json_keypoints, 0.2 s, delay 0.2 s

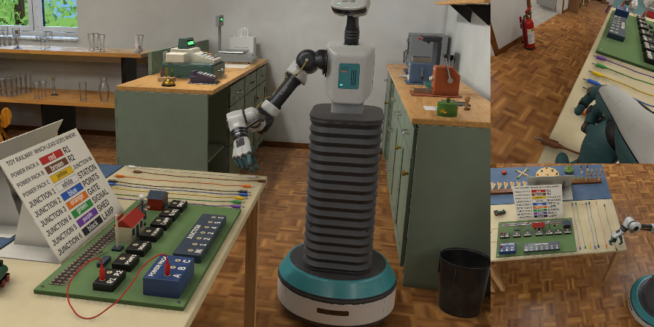R 522 -321 808, -2 42 -91, 100 4 0, 38, tips 15 10 116, 15 82 114, 6 43 75, -9 40 66, -21 39 60. Base. Camera 2615 45 1416, -95 -18 -26, -20 98 2
{"arm": {"points": [523.9, -371.5, 916.8, 492.7, -321.6, 808.2, 550.9, -319.5, 808.1], "thumb": [15.4, 9.6, 116.2], "index": [15.5, 82.1, 113.6], "middle": [6.4, 43.4, 74.6], "ring": [-9.5, 40.3, 65.6], "little": [-20.8, 39.1, 59.6]}, "base": [0.0, 0.0, 0.000]}

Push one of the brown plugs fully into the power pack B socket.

{"arm": {"points": [519.2, -360.9, 906.3, 494.8, -311.8, 797.3, 538.6, -309.5, 797.4], "thumb": [16.8, 22.2, 105.9], "index": [16.5, 75.3, 108.0], "middle": [6.4, 44.1, 74.1], "ring": [-9.5, 40.6, 65.3], "little": [-20.6, 39.1, 59.8]}, "base": [-0.1, -0.1, 0.000]}
